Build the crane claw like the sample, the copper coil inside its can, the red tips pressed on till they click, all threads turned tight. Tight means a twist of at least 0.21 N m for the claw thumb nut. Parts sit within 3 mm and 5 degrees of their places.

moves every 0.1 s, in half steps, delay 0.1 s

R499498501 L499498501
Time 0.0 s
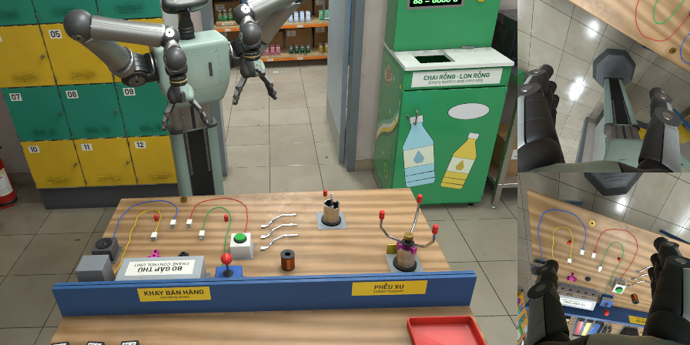C530 R422663626500600500593500535126t500425645i523574647m500574647r477574647e349574629 L486654654500600500407500464126t500576645i523426647m500426647r477426647e533569714

R499494501 L500494503
R500484503e501486499 L498484504e500486497
R498470504e503470497 L497470503e499470496
R498458504e501460499 L499458501e499460496
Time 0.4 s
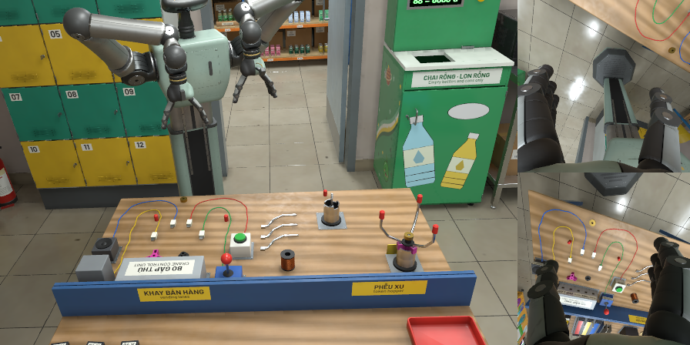C530 R422660626500600500593500535126t500425645i523574647m500574647r477574647e349571629 L485651654500600500407500464126t500576645i523426647m500426647r477426647e532566714

R499448501e501456501 L500448503e497456500
R499448501e501456501 L498450504e497456500
R499456501e501460499 L497456503e499458496
R499460501e501460499 L499458501e499460496
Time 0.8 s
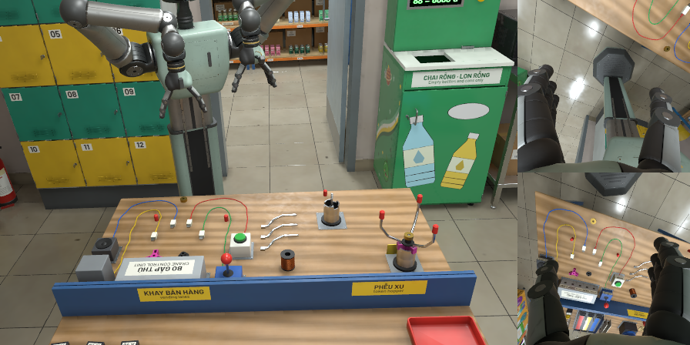C530 R422649626500600500594500535126t500425645i523574647m500574647r477574647e348561630 L485640654500600500407500464126t500576645i523426647m500426647r477426647e532556714

R499458501e501460499 L500458500e499458496
R500456503e501458499 L499456501e500458497
R498458504e501460499 L497456503e500458497
R498458504e501460499 L498458504e500460497
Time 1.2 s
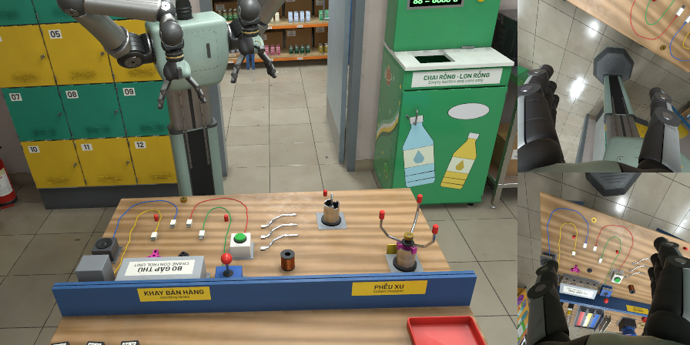C530 R422641626500600500594500535126t500425645i523574647m500574647r477574647e348555630 L486632654500600500407500464126t500576645i523426647m500426647r477426647e532550714

R499460501e503460497 L500460503e500460497
R499462501e503462497 L499464501e500460494
R500472503e505464493 L499472501e502464493
R500486503e503480494 L499486501e502478493
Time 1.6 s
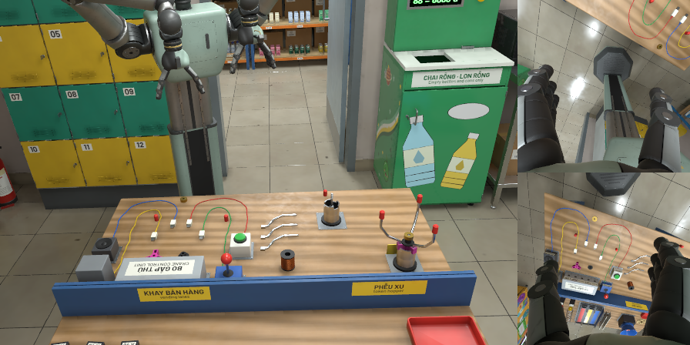C530 R422632626500600500593500535126t500425645i523574647m500574647r477574647e349544629 L486623654500600500407500464126t500576645i523426647m500426647r477426647e532539714

hold
L498498504
hold
R497496503
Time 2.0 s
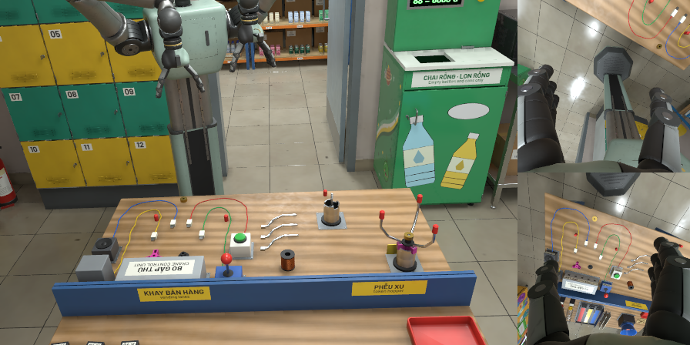C530 R422632626500600500594500535126t500425645i523574647m500574647r477574647e349543629 L486623654500600500407500464126t500576645i523426647m500426647r477426647e532538714

hold
B502502500
B507506499
B514512498
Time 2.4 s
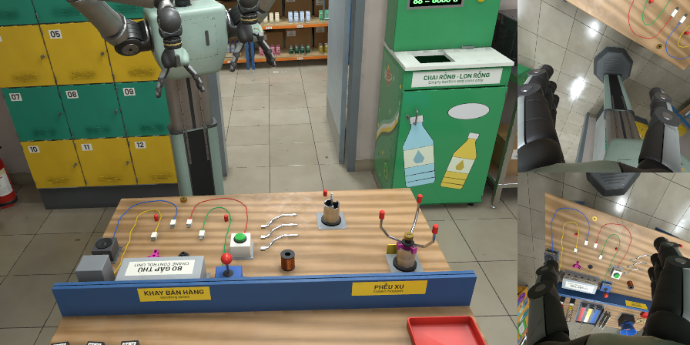C530 R422631626500600500594500535126t500425645i523574647m500574647r477574647e350543629 L486623654500600499407500464126t500576645i523426647m500426647r477426647e534538713

B521518498
B527522498
B533527497
B538532496
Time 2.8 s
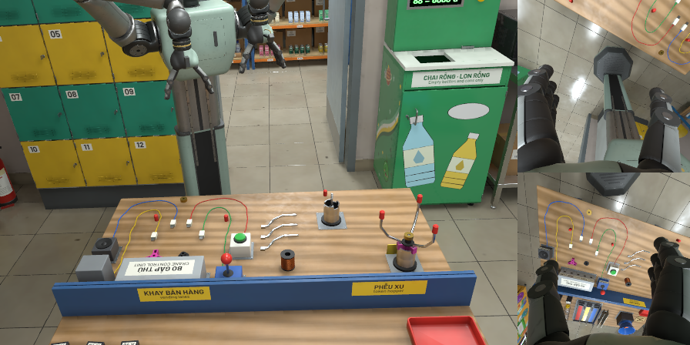C530 R435632618500600500594500535126t500425645i523574647m500574647r477574647e363543621 L499623645500600500407500464126t500576645i523426647m500426647r477426647e547538705

B541535496
B546538496
B549541496
B551543495
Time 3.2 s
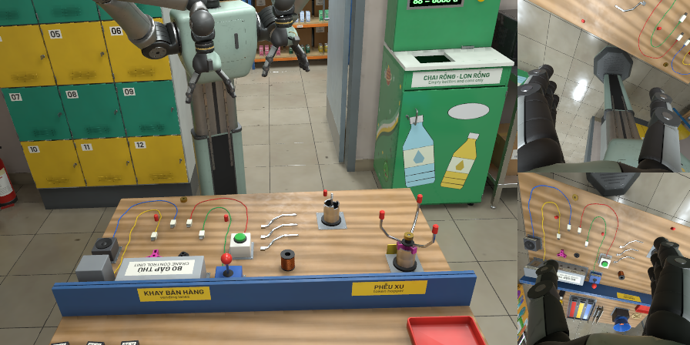C530 R456631605500600500594500533126t500425645i523574647m500574647r477574647e383543610 L520623632500600500406500466126t500576645i523426647m500426647r477426647e569538690

B553544495
B554544495
B553544495
B551543495
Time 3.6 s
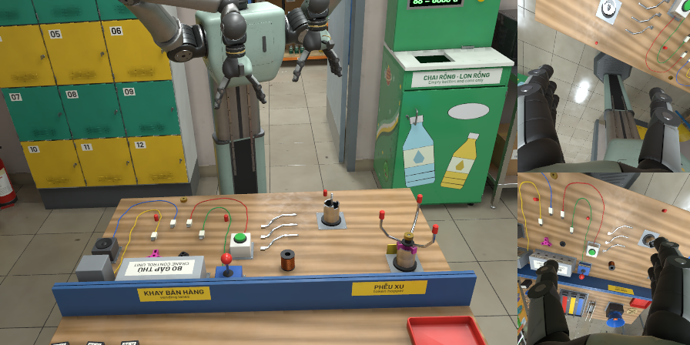C530 R482632589500600500595500532126t500425645i523574647m500574647r477574647e408543595 L546623614500600500406500467126t500576645i523426647m500426647r477426647e595538673

B549541495
B546538495
B543536496
B539533497
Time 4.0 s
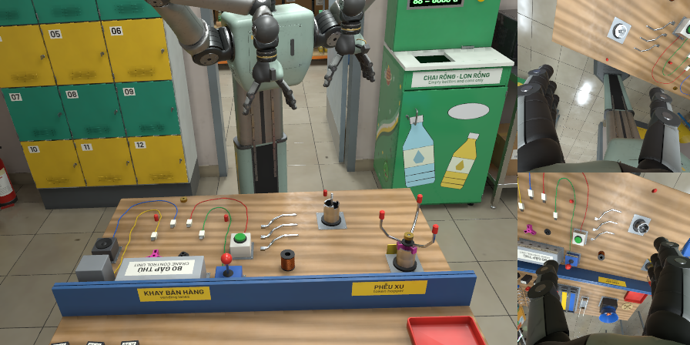C530 R504632575500600500595500531126t500425645i523574647m500574647r477574647e430543582 L568623600500600500405500469126t500576645i523426647m500426647r477426647e618538657

B533528497
B529524497
B523519498
B517514498
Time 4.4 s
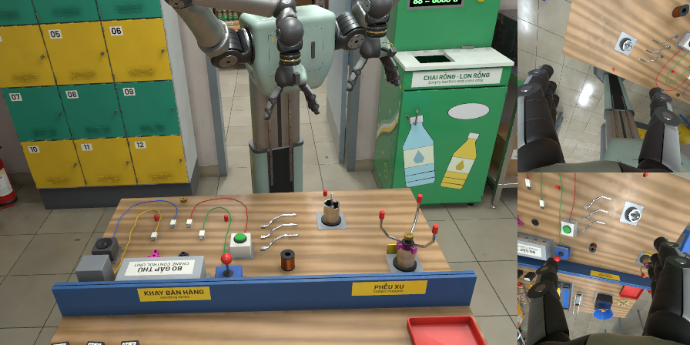C530 R518632566500600500595501530126t500425645i523574647m500574647r477574647e443543574 L583623590499600500405499469126t500576645i523426647m500426647r477426647e632538647

B510508499
hold
hold
hold
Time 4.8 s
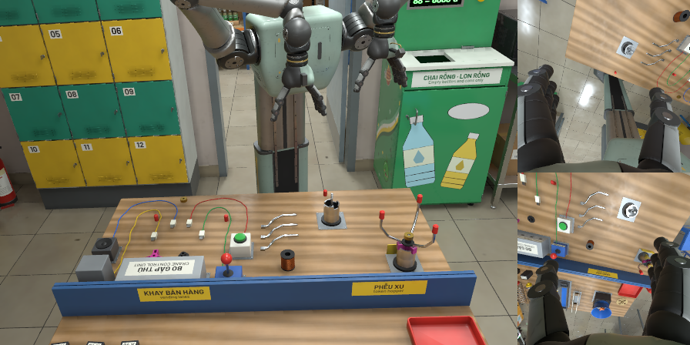C530 R519632564500600500596500530126t500425645i523574647m500574647r477574647e446543572 L585623588500600500405500469126t500576645i523426647m500426647r477426647e635538645

hold
hold
hold
hold
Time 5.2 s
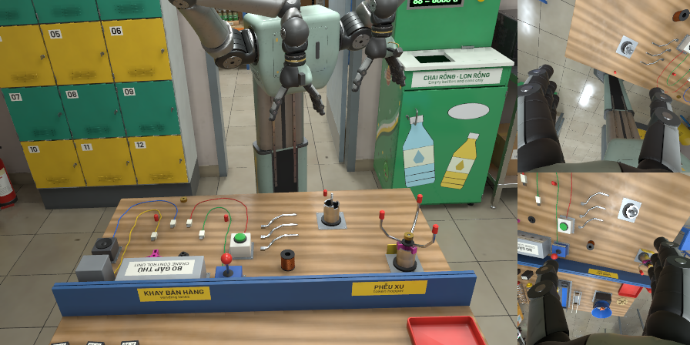C530 R519632564500600500596500530126t500425645i523574647m500574647r477574647e446543572 L584623588500600500405500469126t500576645i523426647m500426647r477426647e635538645

hold
hold
hold
hold
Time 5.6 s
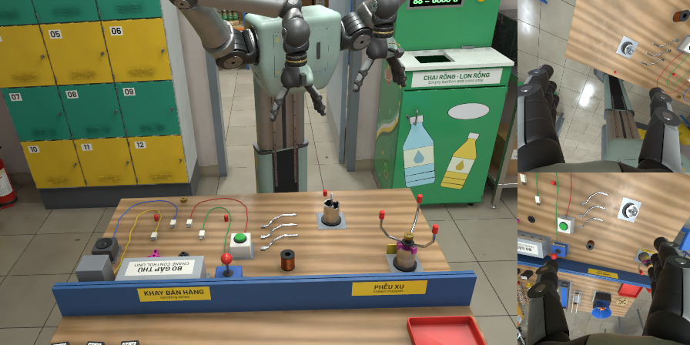C530 R519632565500600500595500530126t500425645i523574647m500574647r477574647e446543572 L584623588500600500405500469126t500576645i523426647m500426647r477426647e635538645

Ri500506498r500506498
Ri500516492r500516492
Ri500516492r500516492
Ri500522486r500522486
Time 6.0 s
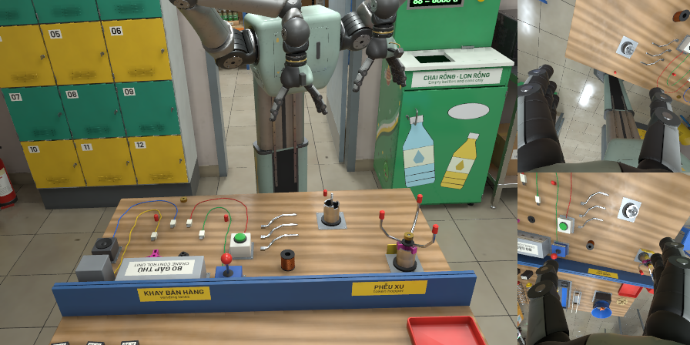C530 R519632564500600500596500530126t500425645i523586641m500574647r477586641e446543572 L584623588500600500405500469126t500576645i523426647m500426647r477426647e635538645

Ri500517488r500517488
Ri500509492r500509492
Ri500504496r500504496
hold
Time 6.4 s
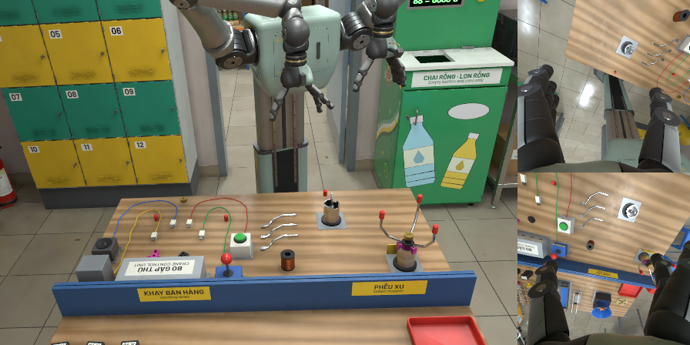C530 R519632564500600500595500530126t500424645i523601631m500574647r477601631e446543572 L584623588500600500405500469126t500576645i523426647m500426647r477426647e635538645

R500502500t500502500m500498500 L500500500
R497508494500506500500t500506500m500495500 L507504496500496500500
R495522488500512500500t500509500m500492500 L513510491500492500500
R491546478497520500500t500510500m500490500 L523528481500486500500
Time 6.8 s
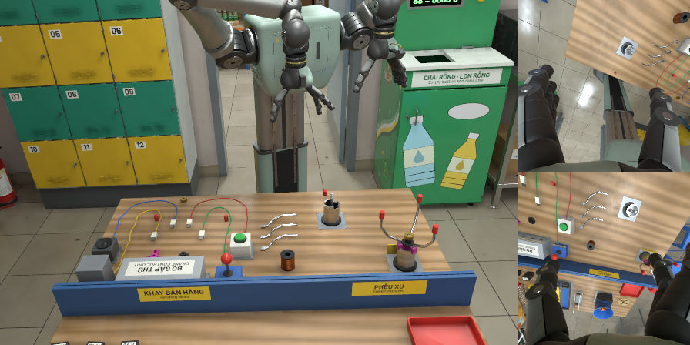C530 R519634563500600500597500525121t500430645i523602629m500568647r477602629e446544570 L586624587500600500406500467126t500576645i523426647m500426647r477426647e635539644

R490568468497528500500t500510500m500490500 L534546472500480500500
R490588460497532500500t500508500m500489500e510546461 L544564462500478500500
R489604456497530500500t500507499m500489499e513552458 L551574455500478500500
R486608456499528499500t500506499m500489499e510560458 L556578454499478499500
